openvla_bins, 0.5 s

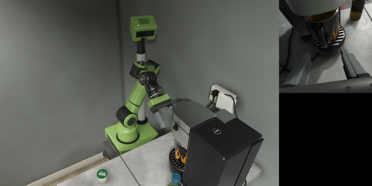R 131 130 941, 41 88 -22, -87 31 -39, 61. Camera 1897, -1 -83 -55

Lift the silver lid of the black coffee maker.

128 94 106 128 128 128 165
